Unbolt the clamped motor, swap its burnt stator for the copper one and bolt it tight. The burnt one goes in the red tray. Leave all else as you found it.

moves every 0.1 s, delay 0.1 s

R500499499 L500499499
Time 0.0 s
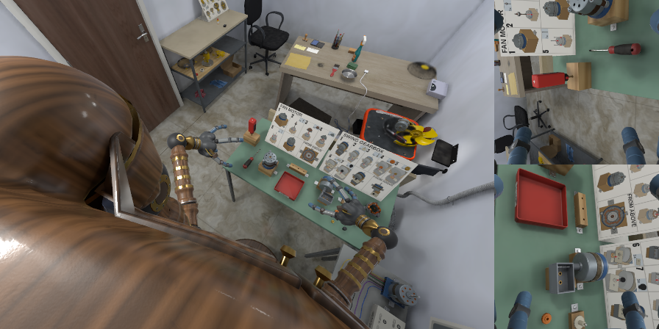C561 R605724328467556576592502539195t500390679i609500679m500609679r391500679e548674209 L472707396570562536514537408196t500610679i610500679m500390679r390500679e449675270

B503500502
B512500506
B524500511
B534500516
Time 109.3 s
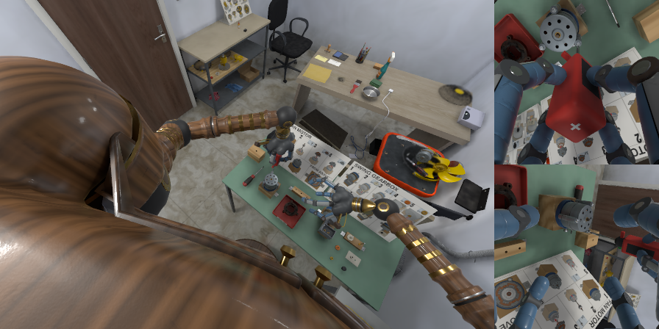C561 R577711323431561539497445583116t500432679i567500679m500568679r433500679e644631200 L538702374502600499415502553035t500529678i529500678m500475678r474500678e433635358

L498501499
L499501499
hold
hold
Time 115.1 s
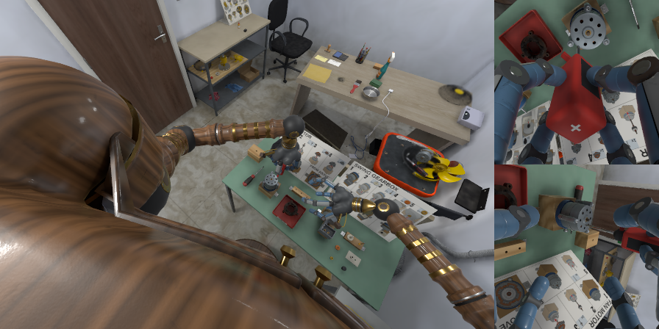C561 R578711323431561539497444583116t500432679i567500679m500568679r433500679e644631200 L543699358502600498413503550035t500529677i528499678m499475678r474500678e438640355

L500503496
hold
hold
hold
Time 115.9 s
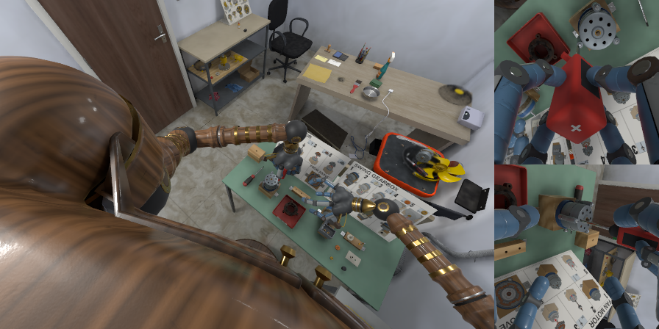C561 R577711323431561539497444583116t500432679i567500679m500568679r433500679e644631200 L544700355502600497415503553035t500529677i528498678m498475678r474501678e439641355

L499500500
L499501501
L499502500
L499503499
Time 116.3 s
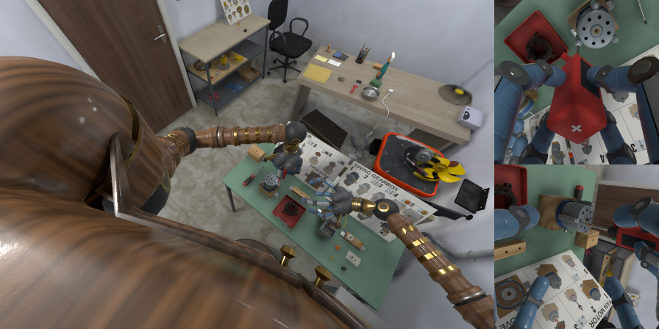C561 R578711323431561539497444583116t500432679i567500679m500568679r433500679e644631200 L544701355503600499415503553035t500529677i528498678m498475678r473501678e438641354

L499503499
hold
L498500499
hold
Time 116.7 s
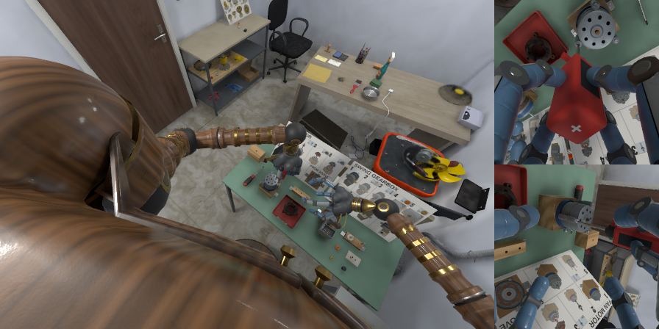C561 R577711323431561539497445583116t500432679i567500679m500568679r433500679e644631200 L544703355502600499415503553035t500529677i528498678m498475678r473501678e438642354

Li460498472m500540471r542503470
hold
hold
L499501500
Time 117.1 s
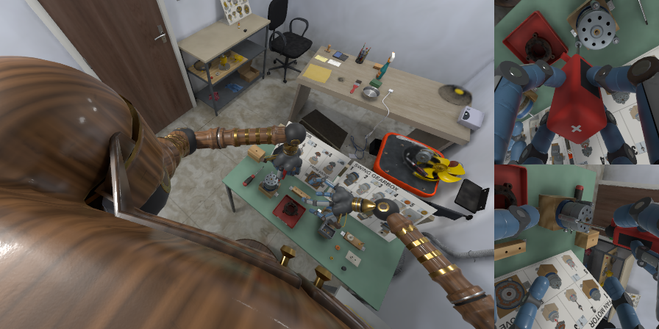C561 R578711324431561539497444583116t500432679i567500679m500568679r433500679e644631200 L544703355503600499415503553035t500529677i527497677m497475678r473502678e438642354

L499503500
L499504499
hold
L499505499i461500473
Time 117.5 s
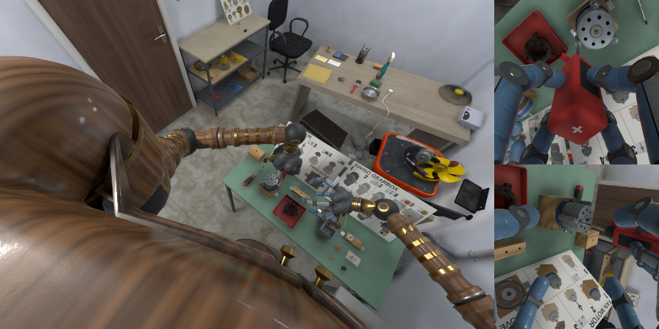C561 R578711324431561539497444583116t500432679i567500679m500568679r433500679e644631200 L544703355503600499415503553035t500529677i527496677m496475677r473502678e438642354

hold
hold
L498505499
L498506499
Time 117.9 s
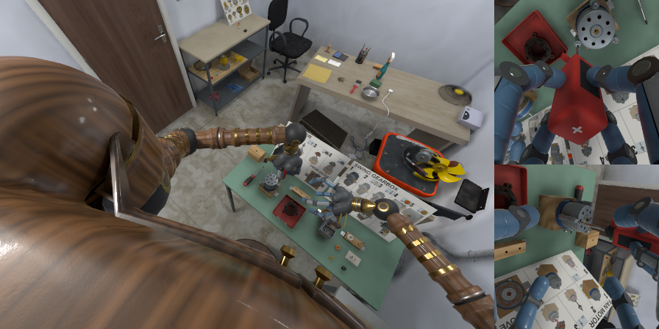C561 R578711324431561539497444583116t500432679i567500679m500568679r433500679e644631200 L545703355503600499415503553035t500529677i527497677m496475677r473502678e439642354

hold
Li462500474m503540471r543501470
hold
hold
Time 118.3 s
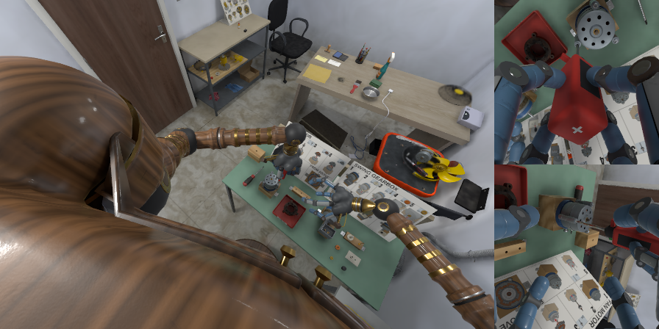C561 R578711324431561539497444583116t500432679i567500679m500568679r433500679e644631201 L545703355503600499415503553035t500529677i527497677m496475677r473502678e439642354

hold
hold
hold
L498506499
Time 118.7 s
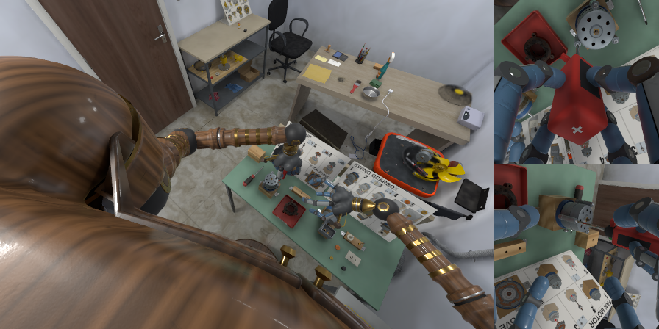C561 R578711324431561539497444583116t500432679i567500679m500568679r433500679e644631200 L545703355503600499415503553035t500529677i527497677m496475677r473502678e439642354

hold
hold
hold
hold
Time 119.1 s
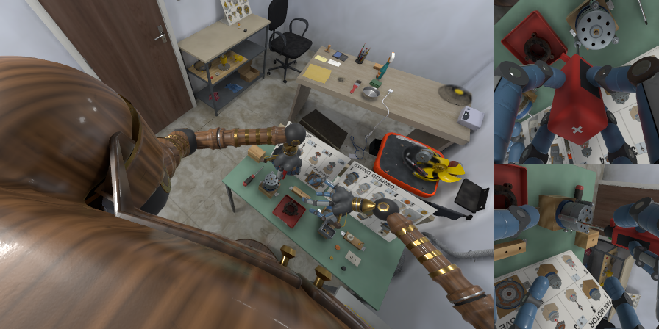C561 R578711324431561539497444583116t500432679i567500679m500568679r433500679e644631200 L544703355503600499415503553035t500529677i527497677m496475677r473502678e438642354

L499506499
hold
hold
hold
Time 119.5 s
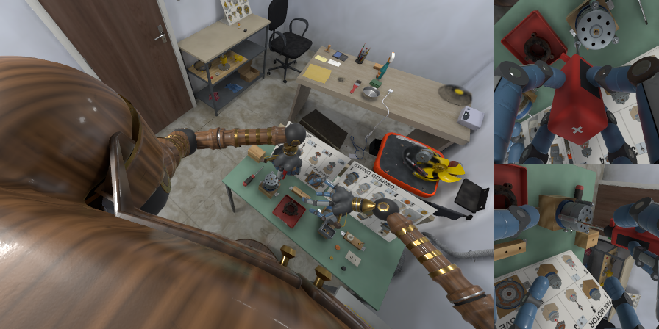C561 R578711324431561539497444583116t500432679i567500679m500568679r433500679e644631200 L545704355503600499415503553035t500529677i527497677m496475677r473502678e439642354

hold
L498506499
Li461503473m504540471r543498470
hold
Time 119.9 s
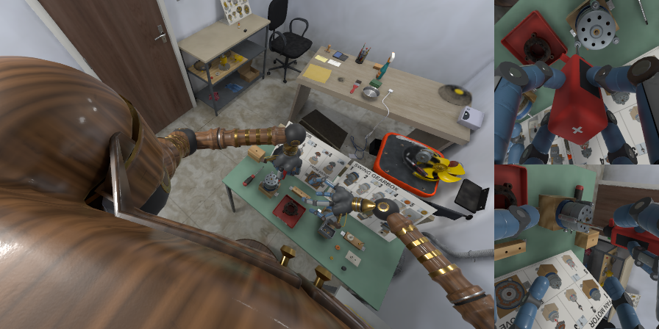C561 R578711324431561539497444583116t500432679i567500679m500568679r433500679e644631200 L545704355503600499415503552035t500529677i526495677m495475677r472503678e439642354

Li463507475m508540472r544496470
L498505499
hold
Li465509476m512540472r545493470
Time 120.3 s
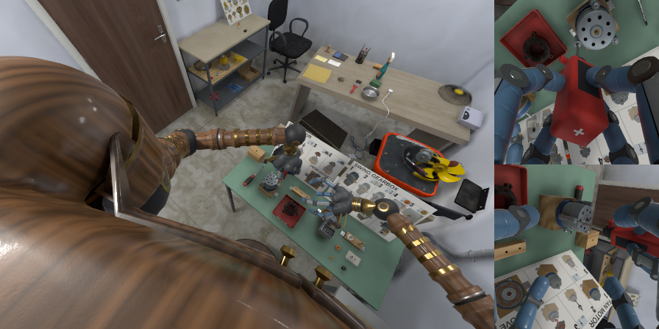C561 R578711324431561539497444583116t500432679i567500679m500568679r433500679e644631201 L545704355503600500414502551034t500528677i524493676m491474677r471504678e438642354

L498505499
Li465510476r545493469
L498504498499500500500
L498502498499496500500t499473484i465511476m513540471r545492469
L498501498499492500500
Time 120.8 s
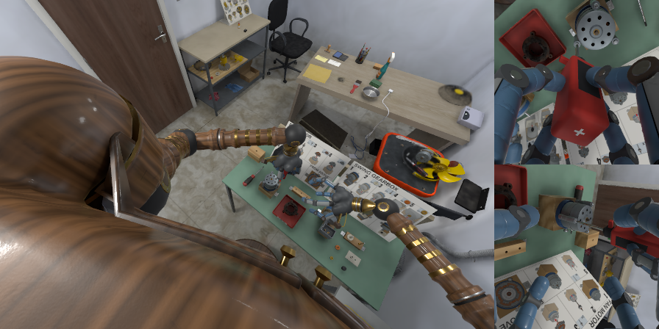C561 R578711324431561539497444583116t500432679i567500679m500568679r433500679e644631200 L545704355503600500413502550034t500528677i524494676m492475677r471504678e439643353

L498501498499489500500
L498502499499488500500
L498502498500487500500t499472483i462507474m508540471
L498502498500490500500
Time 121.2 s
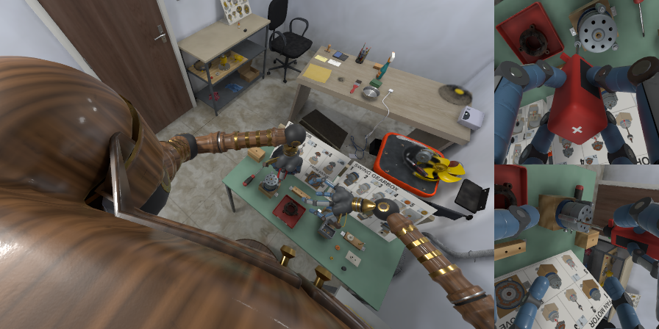C561 R577711324431561539497444583116t500432679i567500679m500568679r433500679e644631200 L544704355503600500405503532035t500529677i528499677m499474678r474500678e439647349

Lt499472483i459504473m502540471r541498471
L499498500
L499491500500500500500i458502472m500540471r540499472
L498486504500501500500
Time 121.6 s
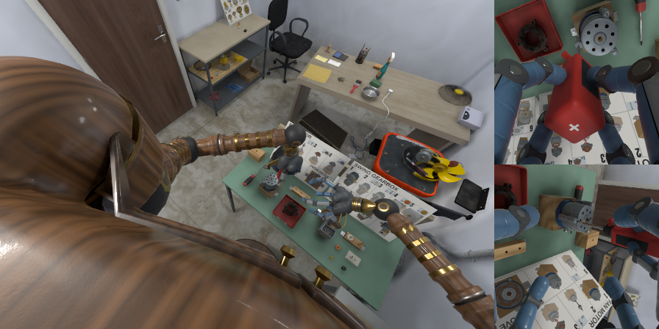C561 R578711324431561539497444583116t500432679i567500679m500568679r433500679e644631200 L544704355502600500403502526035t500529677i529500678m501474678r475499677e439647348

L495486511500503500500i458501472m499540471r540500472
L490491520500505500500
L486494532500507500500i458500471m499540471r540501472
L484497541500508500500
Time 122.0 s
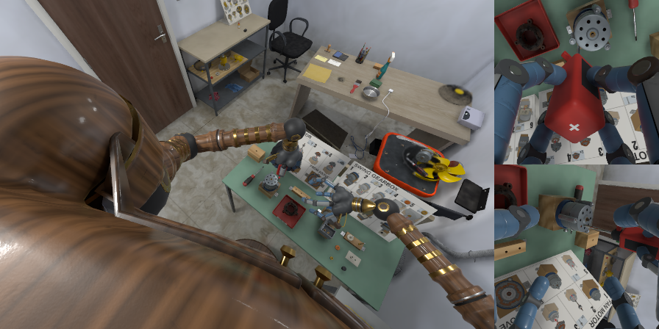C561 R577711324431561539497444583116t500432679i567500679m500568679r433500679e644631200 L543699360502600500405502530035t500529677i529500678m501474678r475499677e438644351

L482498546500509500500
L481498548499510500500i457499471m498540471r540501472
L482497547500510500500e490478517
L482497547500510500500e491478516
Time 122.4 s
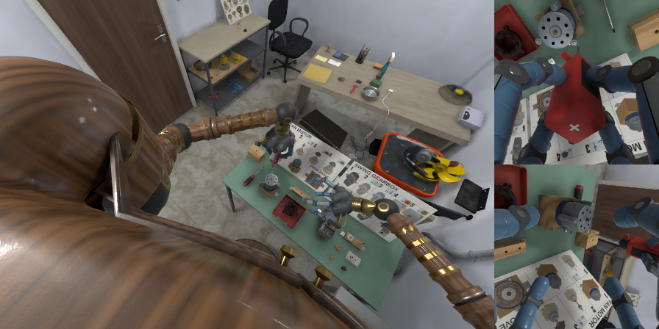C561 R578711323431561539497445583116t500432679i567500679m500568679r433500679e644631200 L536699379502600498410502543035t500529677i529499678m500474678r475500678e433637357

L480497547500510499500e494480515
L481497547500510499500t500472484i458499471r541502472e496481514
L482497545501510500500e499481514
L483501544501510500500e502483512
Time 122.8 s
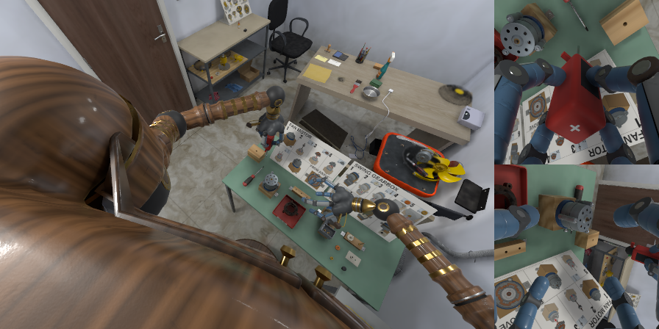C561 R577711323431561539497445583116t500432679i567500679m500568679r433500679e644631200 L528698400502600497417503556035t500529677i528498678m499474678r474500678e429628363

L484509543501509500500e505487510
L486521536501506500500e509494506
L489533527501503500500e512502501
L492537517e514508498
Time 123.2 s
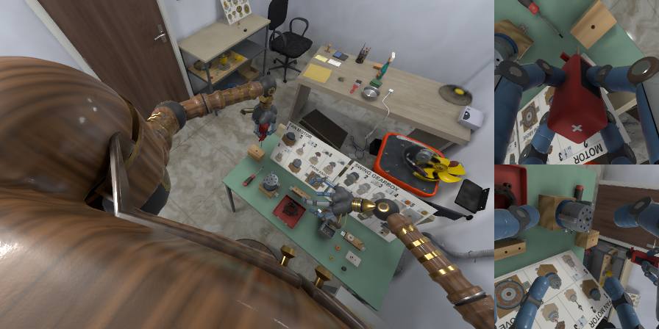C561 R578711323431561539497445583116t500432679i567500679m500568679r433500679e644631199 L521705420502600497426503567035t500529678i528498677m498475677r474501678e432623367

L494534511e513509497
L496527506t500472483i459498472m500540472r542502471e511507497
L499519501
L500511498
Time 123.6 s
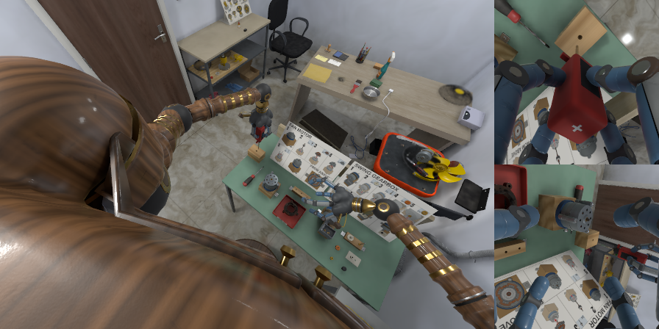C561 R577711323431561539497445583116t500432679i567500679m500568679r433500679e644631199 L519718425502600497426503568035t500529678i528498677m498475678r474502678e435626366

hold
L499499498
hold
hold
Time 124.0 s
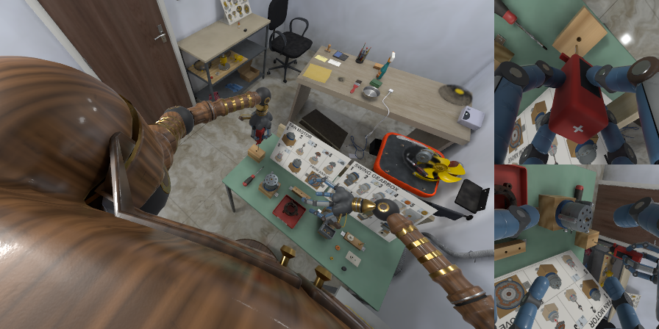C561 R577711323431561539497445583116t500432679i567500679m500568679r433500679e644631199 L519722426501600498426503567035t500529678i527497677m496475677r473502679e436627365

hold
L497500498501503500500
L495502498502505500500
L494502498502506500500
L494502498502506500500
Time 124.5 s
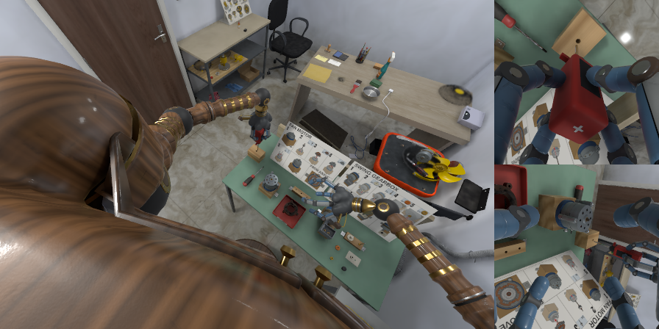C561 R577711323431561539497445583116t500432679i567500679m500568679r433500679e644631199 L518723425501600499429502570035t500529678i527497677m496475677r473502679e435627365

L496505499i460500472r543500470
L498508499
L499510498
L500513498
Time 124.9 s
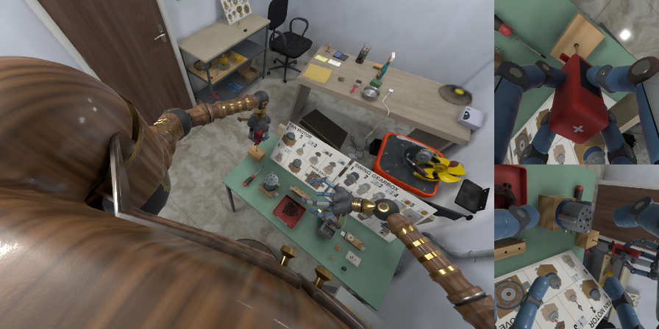C561 R578711323431561539497445583116t500432679i567500679m500568679r433500679e644631199 L517726425501600500433501574035t500529678i527497677m496475677r473502679e434628364

L500518499
L499523499
L499521499
L499517498501500500500
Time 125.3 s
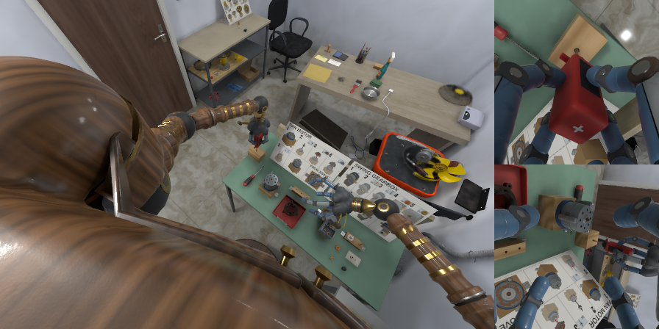C561 R577711323431561539497445583116t500432679i567500679m500568679r433500679e644631199 L516734425501600500433501574035t500529678i527497677m496475677r473502679e438631362

L500511498
L499507498t500478488i468500481m501531481r534500479e506499501
L498503499t500492497i488500495m500511495r513500495
L498501499t500501500i501500500m500499500r500500501
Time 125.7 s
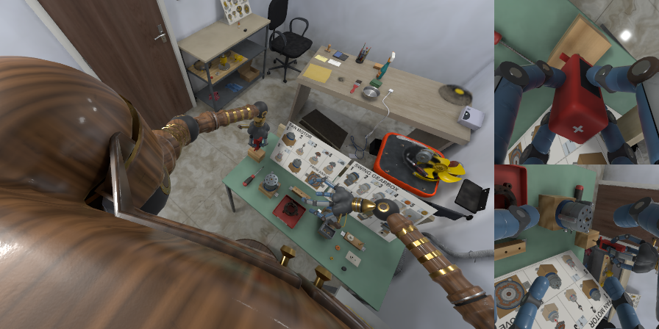C561 R577711323431561539497445583116t500432679i567500679m500568679r433500679e644631199 L517740425501600501433500574035t500529678i527497677m496475678r473502679e440633361

Lt500501500r499500500
Lt500502499i502500499m501499499r499500499
Lt500502500i502500500m500499500r499500499
Lt500506500i506501500m501493500r494499499
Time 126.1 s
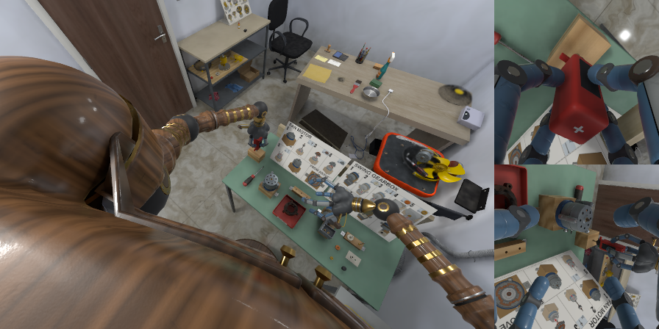C561 R578711324431561539497444583116t500432679i567500679m500568679r433500679e644631200 L517741426501600501433500574040t500532678i529497677m496472678r470502679e440633362

Lt500510501i510502502m503487501r488498500
Lt500507501i509503501m503489501r490498500
Lt500502500i505502501m503494501r495499500
Lt500499500
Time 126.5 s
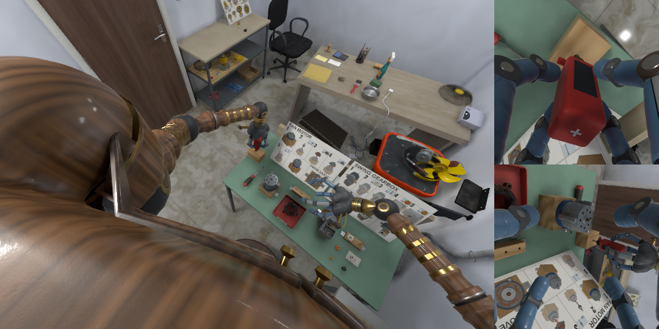C561 R577711323431561539497445583116t500432679i567500679m500568679r433500679e644631199 L516741425501600501433500574059t500541679i538498678m498462678r461501679e440633362

hold
hold
R503494497 L499490499
R507489495 L499479499
R509486493 L499467499
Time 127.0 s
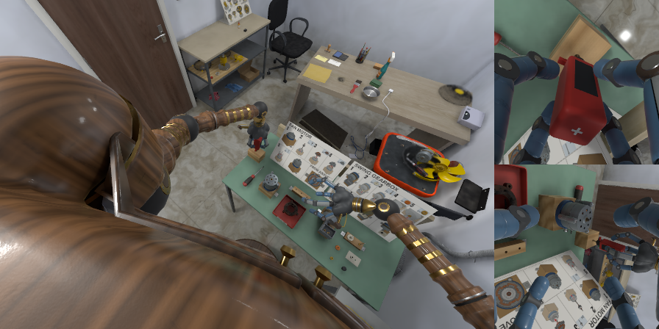C561 R578710323431561539497445583116t500432679i567500679m500568679r433500679e645631199 L516740425501600501433500574060t500540679i539499679m500460679r460501679e439633362

R508485493 L499460498500500499500t500503500i504501500m500497500r497499500
R510485493 L498455498500500498500t500509500i509501500m500491500r492499500e484486507
R510485493 L496454497501500496500t500514500i514500500m500486500r486500500e478486504
R510485493 L491453496503501491500t500516500i517500500m500483500r483500500
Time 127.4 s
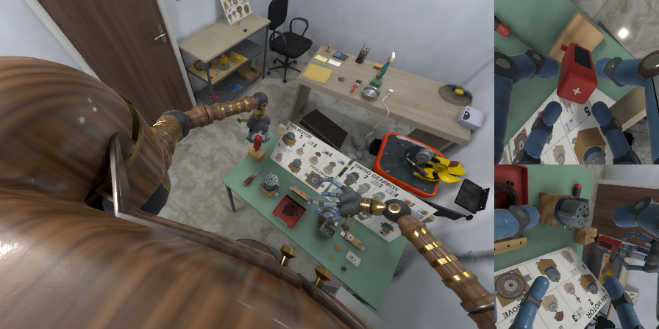C561 R583704320432562539497445583116t500432679i567500679m500568679r433500679e647627195 L516723425503600502433500574066t500543679i543500679m500457679r457500679e431628364

R510486493 L485454493505501486500
R508487494 L483457493505500484500t500506500
R505489495 L486462493505500486500
R503494497 L491473495503500489500
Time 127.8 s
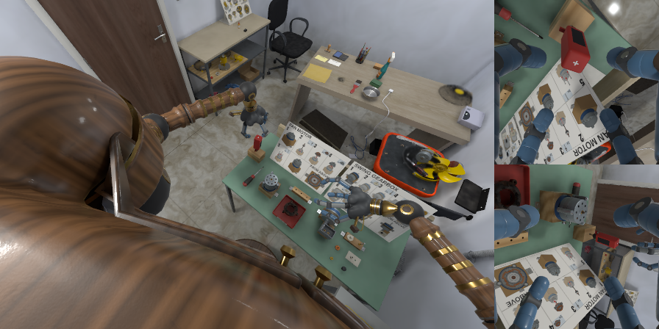C561 R588698318431562539497444583116t500432679i567500679m500568679r433500679e649623191 L511701423523597510434507575099t500559679i559500679m500441679r441500679e408629353

L495483497502500493500
L498492499501500496500
hold
hold
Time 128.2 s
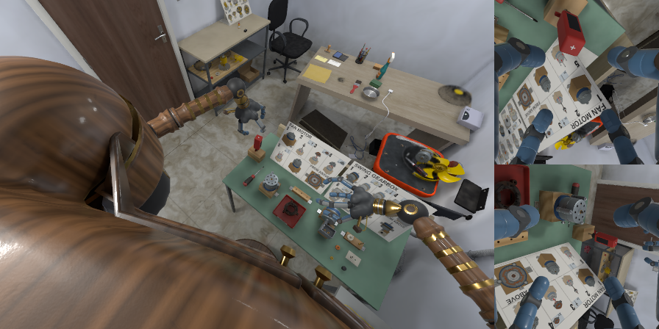C561 R589697318431562539497445583116t500432679i567500679m500568679r433500679e649623191 L510695423531594514435511575100t500560679i560500679m500440679r440500679e404631350

hold
hold
hold
L499499498
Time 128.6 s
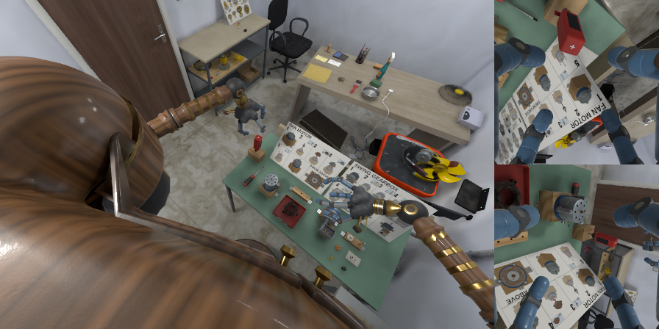C561 R588697317431561539497445583116t500432679i567500679m500568679r433500679e649623191 L509695423531594513435511575100t500560679i560500679m500440679r440500679e404631349

R500499498
hold
hold
hold
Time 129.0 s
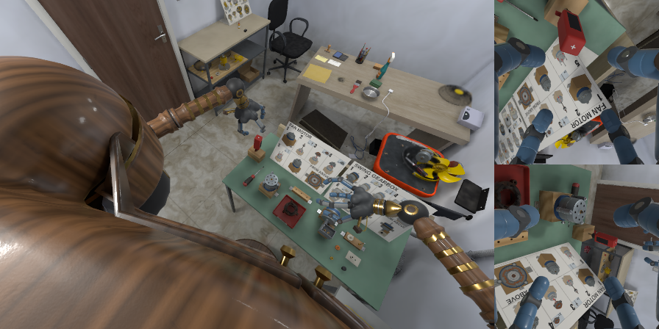C561 R588697317431561539497445583116t500432679i567500679m500568679r433500679e649623191 L509695422531594513435511575100t500560679i560500679m500440679r440500679e404631349

hold
hold
hold
hold
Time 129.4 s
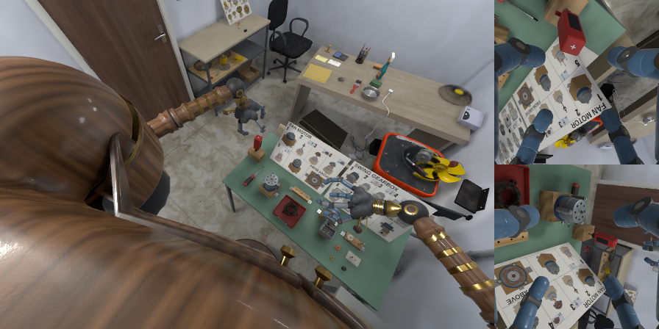C561 R588697317431561539497445583116t500432679i567500679m500568679r433500679e649623190 L509695422531594513435511575100t500560679i560500679m500440679r440500679e404631349

hold
hold
hold
hold
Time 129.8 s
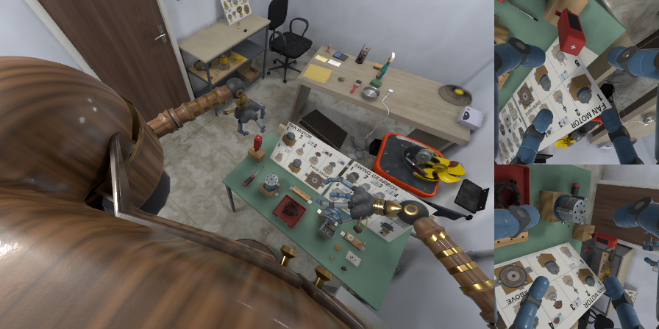C561 R588697317431561539497445583116t500432679i567500679m500568679r433500679e649623191 L509695422531594513435511575100t500560679i560500679m500440679r440500679e404631349

done
